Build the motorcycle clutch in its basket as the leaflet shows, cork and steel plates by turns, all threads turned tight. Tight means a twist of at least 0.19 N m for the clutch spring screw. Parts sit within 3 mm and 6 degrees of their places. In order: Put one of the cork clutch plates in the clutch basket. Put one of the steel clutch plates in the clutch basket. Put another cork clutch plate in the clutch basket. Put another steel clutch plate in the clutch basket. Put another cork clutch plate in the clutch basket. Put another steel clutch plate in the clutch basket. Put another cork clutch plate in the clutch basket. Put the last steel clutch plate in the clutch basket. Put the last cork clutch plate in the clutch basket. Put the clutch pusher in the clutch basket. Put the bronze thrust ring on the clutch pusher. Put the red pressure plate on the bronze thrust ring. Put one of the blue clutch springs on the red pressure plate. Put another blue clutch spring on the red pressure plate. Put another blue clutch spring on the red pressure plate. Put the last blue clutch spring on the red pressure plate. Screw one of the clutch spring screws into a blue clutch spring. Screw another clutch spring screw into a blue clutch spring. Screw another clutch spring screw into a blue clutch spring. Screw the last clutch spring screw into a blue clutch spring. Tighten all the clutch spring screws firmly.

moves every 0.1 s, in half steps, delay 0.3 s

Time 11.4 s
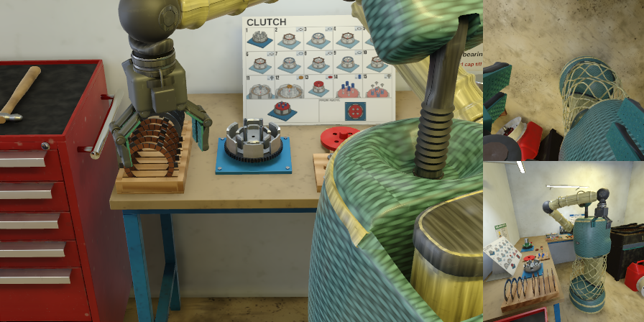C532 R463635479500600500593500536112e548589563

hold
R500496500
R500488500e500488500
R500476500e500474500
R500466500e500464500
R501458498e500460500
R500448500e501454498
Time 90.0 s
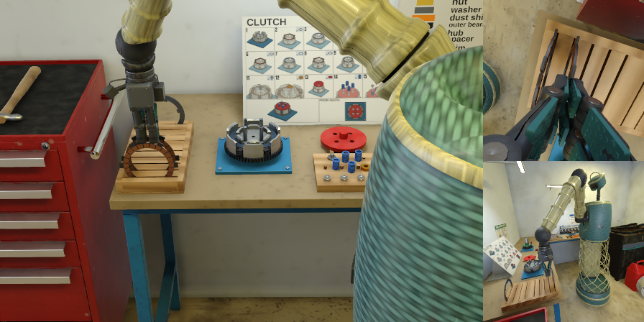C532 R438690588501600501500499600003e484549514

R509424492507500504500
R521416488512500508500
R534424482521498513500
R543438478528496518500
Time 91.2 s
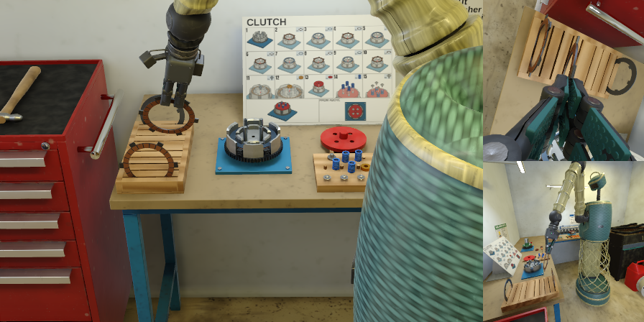C532 R457663583474589537499462592003e513515504

R559526518535500508500e518528561
R555526518537504502500e471536530
R547526518537508496500e430540500
R540524518534512492500
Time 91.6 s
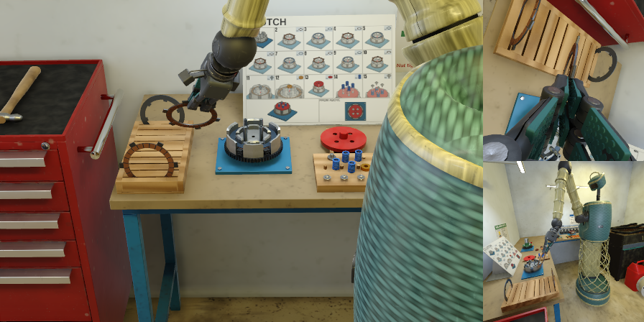C532 R471669587462575554499441581003e531515526

R534522518533516490500
R532522517532518487500
R530522516532520485500
R528522516532520485500e394576458
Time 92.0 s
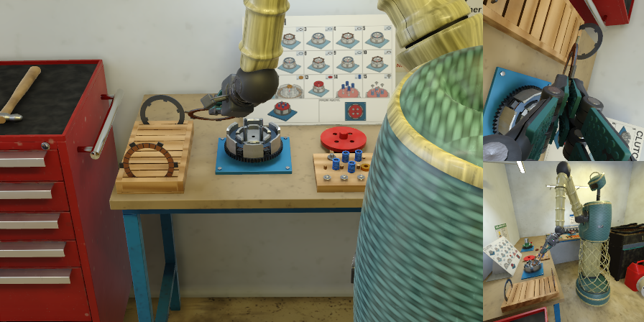C532 R482675591466558573502422563003e520524528

R530528516532520487500e404586472
R534534520530520491500e411596483
R534540520528520492500
R530540516525518494500
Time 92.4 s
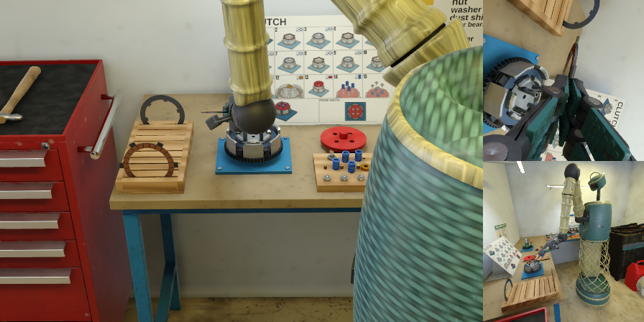C532 R489680595482542589501410543003e497538519

R524532510520514496500
R517522506515510499500
R509512503507506498500
hold
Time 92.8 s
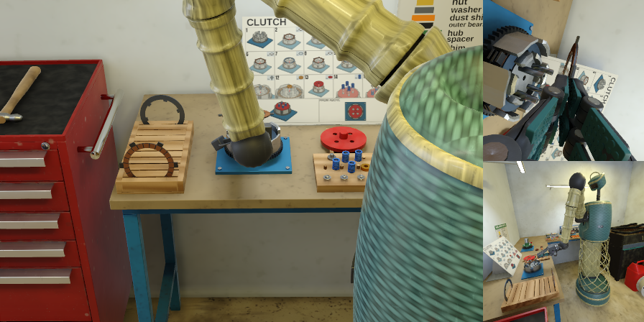C532 R497688599497523597500403523003e480558518

hold
hold
R501510498
R500522500499500502500
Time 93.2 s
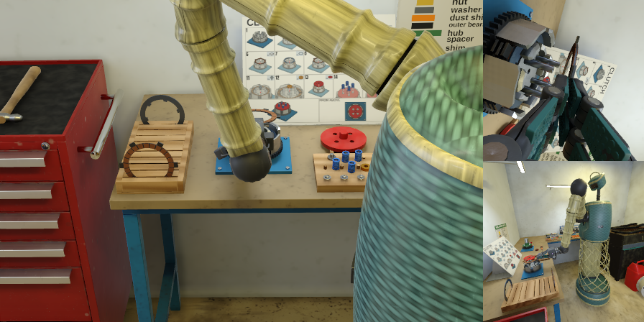C532 R499691600502517599499401517003e476566518

R500528500497500501500
R500526500
R501524498498500499500
R501522498498500499510
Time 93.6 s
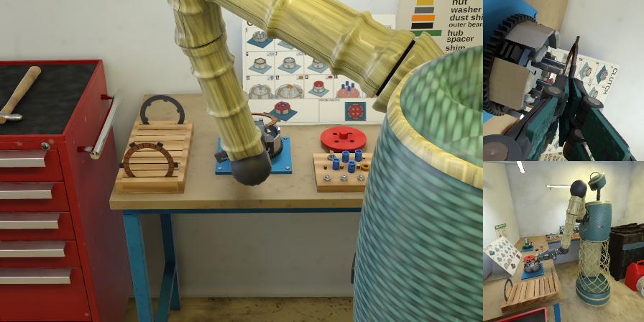C532 R499695600502517599500401517003e475568518

R501510498497500501504
R501498498
R502498488500500500500e502496501
R500498475
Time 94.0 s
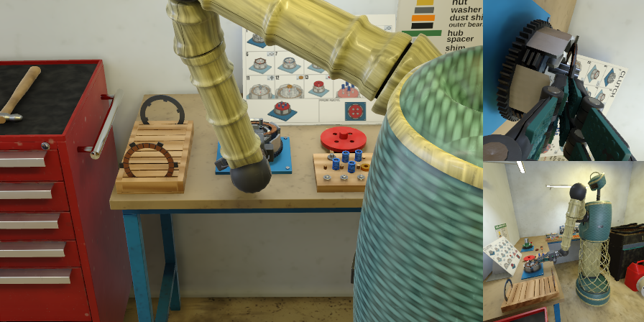C532 R499700600502519598500402519007e474573520

R498498468
R498500468
R499500478
hold
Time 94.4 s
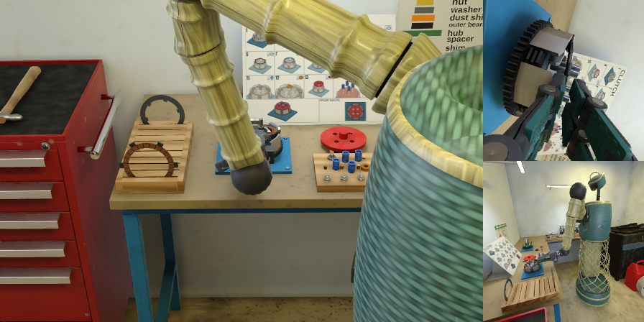C532 R499699597502519598500402519009e474572520

hold
hold
hold
R491480497492500499508
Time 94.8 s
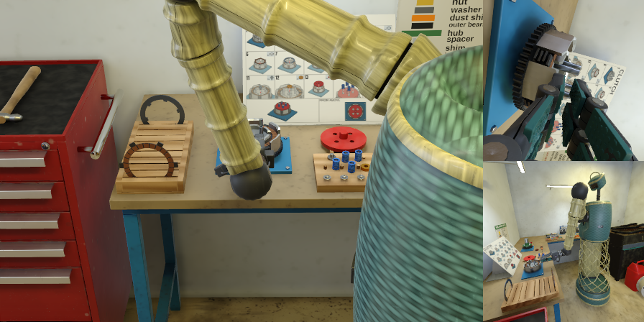C532 R499699593502519598500402519010e473572517

R480462496481500500500
R471452499473496504500
R463454509470492507500
R458466526470488509500e585406535
R453480539471484511500
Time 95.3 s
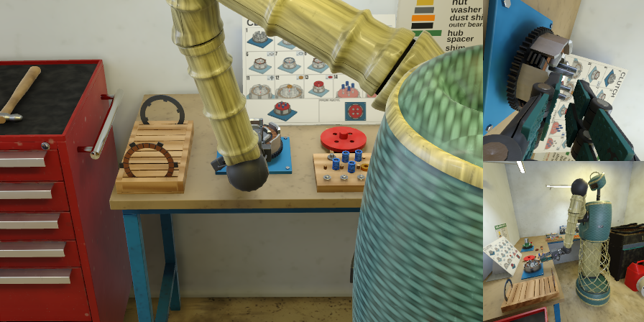C532 R497695593502526597500403526018e477563516

R454486544472480516500
R454486544472480516500
R454484544472480516500
R452486543472480516500e610468575
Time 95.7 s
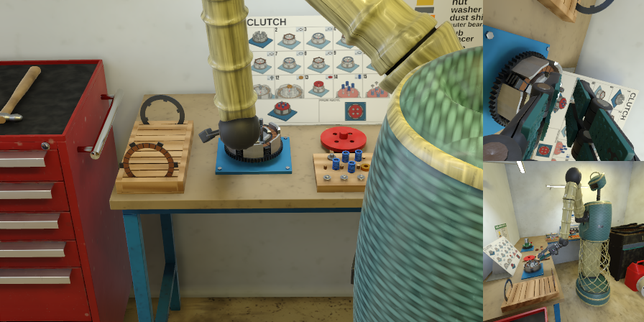C532 R488688598492546589503411546018e494543523

R449486546470482513500e605480571
R445486551467484510500e592488560
R442484554466488506500e562496542
R441484556466492501500
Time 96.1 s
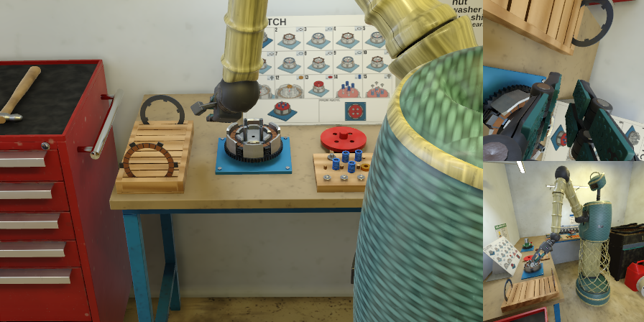C532 R477684607473561574504424564018e515534537

R441484556465496497500
R442486554465500491500
R443488551466502487500
R449488546470504484500
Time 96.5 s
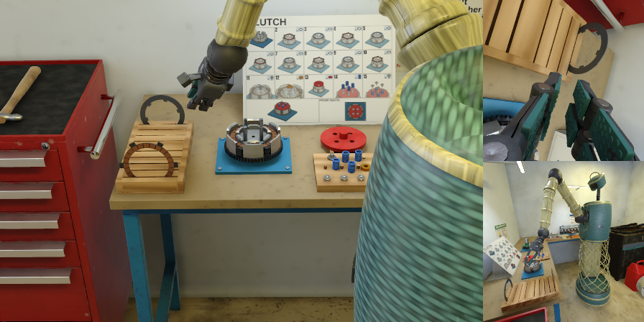C532 R465681620465576554500442581018e528533545

R454488544471506480500
R454490544473508479500
R454492542474508477500
R456496542473506479500
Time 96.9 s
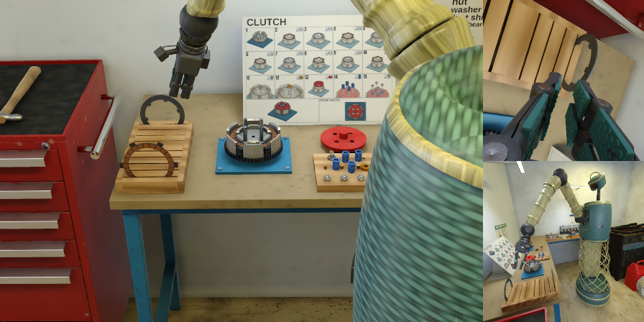C532 R453679632474590534497465593018e510540539

R460504537475506481500e464608539
R468516532476506484500
R480528516484504491500
R494534506491502497500
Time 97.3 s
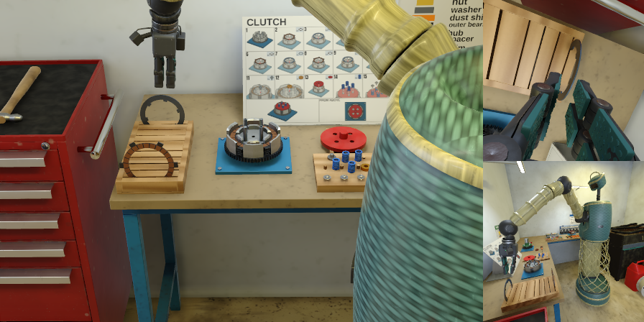C532 R443677641492599514498485599018e494560540

R501520498496500501500
hold
hold
hold
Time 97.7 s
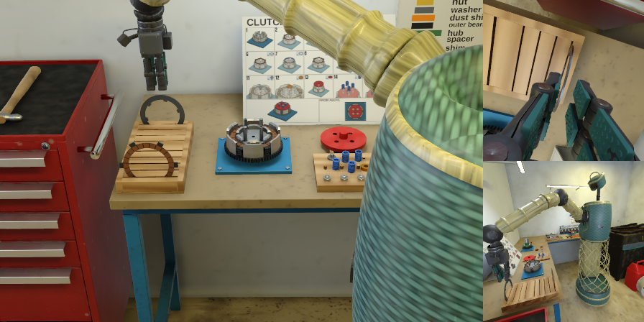C532 R438683646501600501501499600018e491579547

R504516499
R508530501
R506534500
R503526499
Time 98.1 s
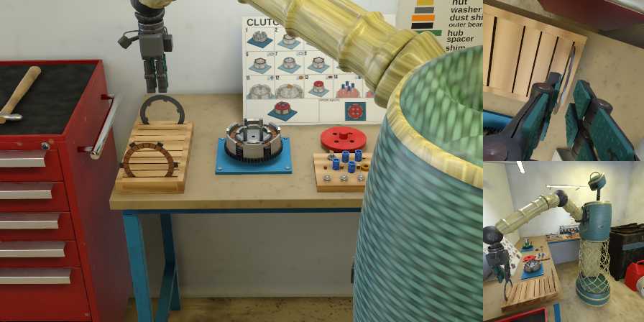C532 R438684646500600501501499600018e492579548

R501514498
R501502498500500500500
hold
hold
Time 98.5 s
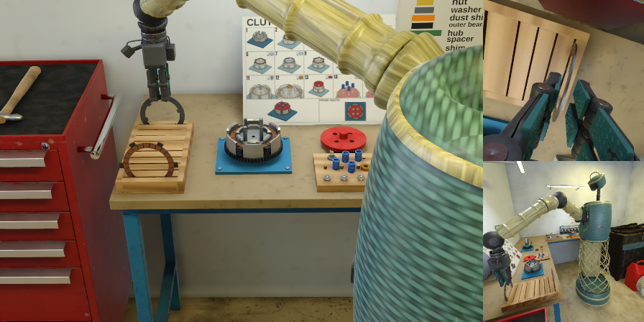C532 R439691646500600501501499600018e492582549

R500498500500500500482
hold
hold
hold
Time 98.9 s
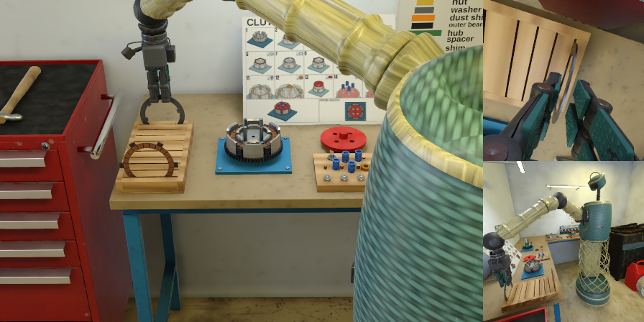C532 R439691646500600500501500600018e492583549

R499494497
R499474497
R501446496502500501500
R511422491506498502500e504434474
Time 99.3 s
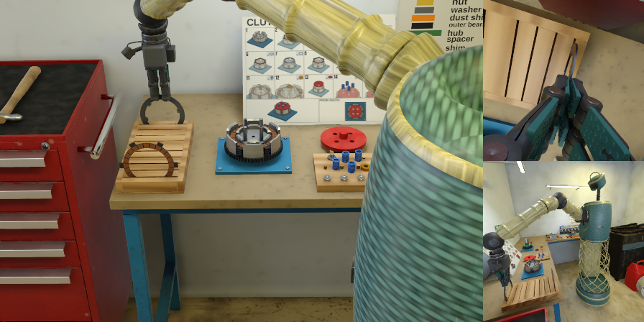C532 R439691646500600500501500600001e492583550

R521412486513498506500e508406458
R534418480522496509500
R549430474530494512500
R555446468531494515500
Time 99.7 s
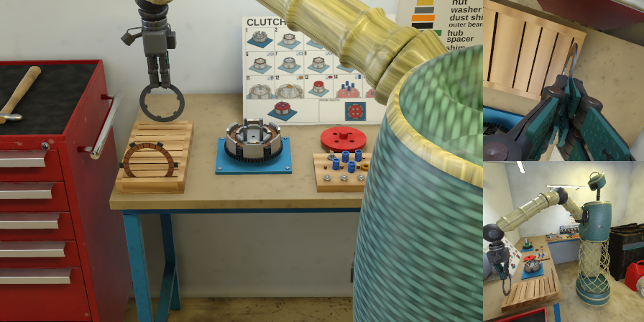C532 R441679646498600504500496600001e492575547

R558462466531492515500
R560484465532492513500
R561504461532492513500
R563516458532490513500
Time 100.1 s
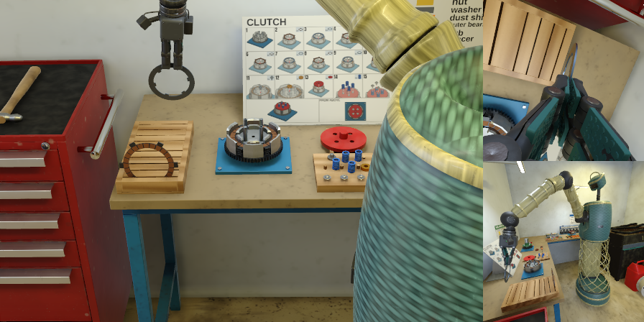C532 R451665640487596525497475597001e499548534

R565522456530490512500
R565524456530492510500
R561524455534494507500
R555526455534496505500e556496535
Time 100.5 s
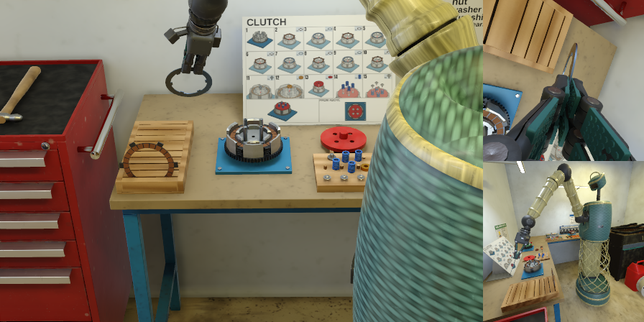C532 R465667631475585546494451587001e514530531

R553526454535498503500
R555526455538500500500
R551526456539502498500
R546526456537504497500e441540501
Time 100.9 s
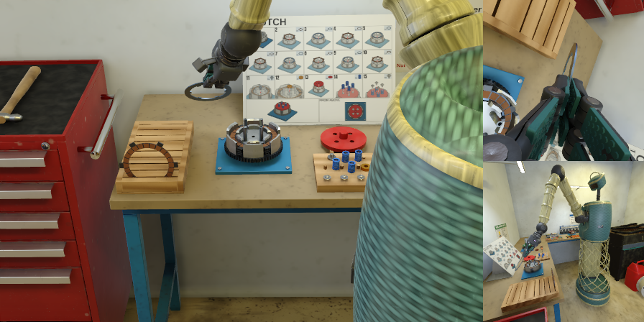C532 R478672621468570564494431572001e530525539

R546526456535506497500e430550502
R549530460537506497500e418568504
R546536463537506497500e413586509
R542544468534506499500e417600516
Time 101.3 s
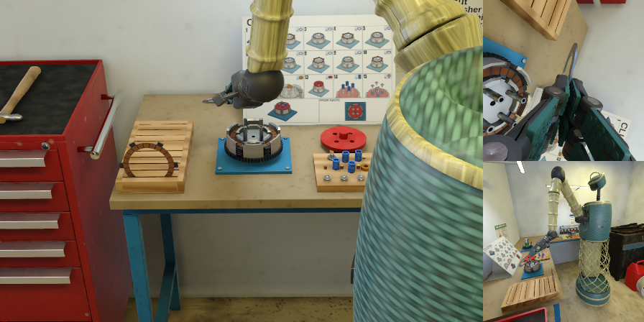C532 R489678611470550582494414550001e524531541

R538546475532506500500e425606522
R532540481525504500500e443594519
R523528489517504499500
R513514494508502501500
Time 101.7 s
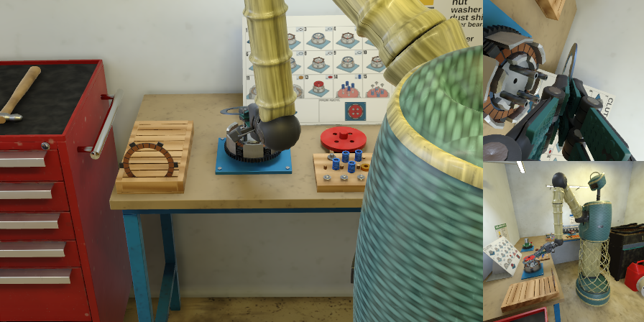C532 R499686603474527593495404527001e507548543

R503504497504500499500
hold
R500498500
hold
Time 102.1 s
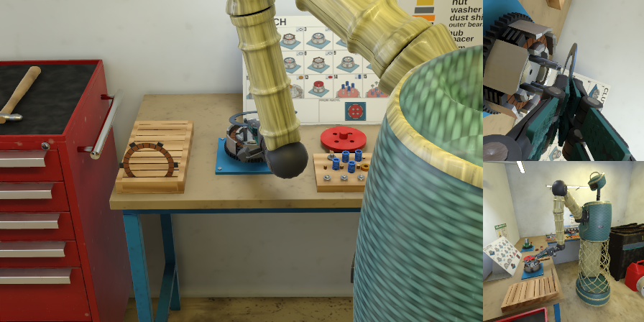C532 R503692601476517596495402517001e498562546

hold
R501510498
R501522498
R500526500499500502500
R499524502
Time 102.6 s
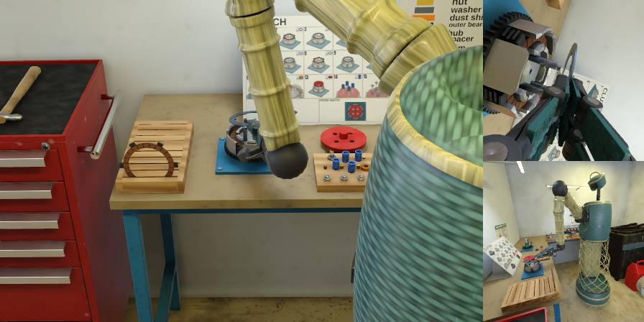C532 R503692601476517596495401516001e498563545

R500524500
R499520497500500500510e499522510
R499508497500502500504
R501498496
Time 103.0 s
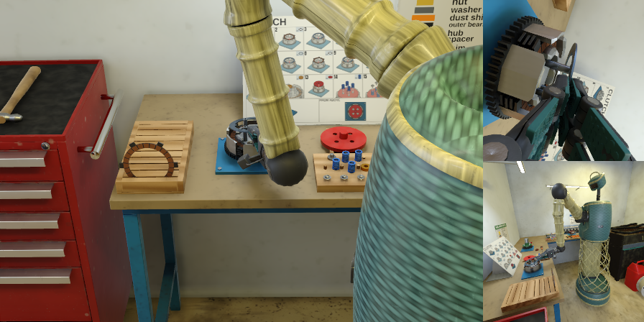C532 R503697601476517596496401517001e496568547

R504498489
R506498475
R507498466
R506500468
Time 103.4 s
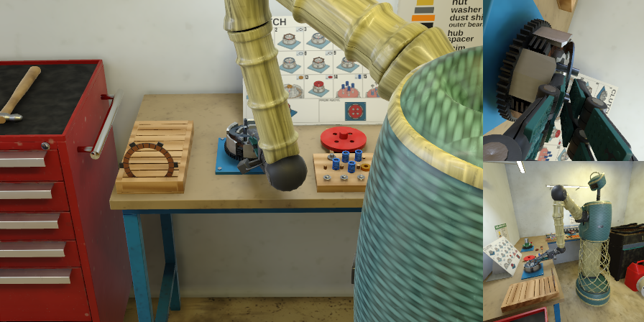C532 R503699600477517596496401517009e496571548

R504500482
R502498494
hold
hold
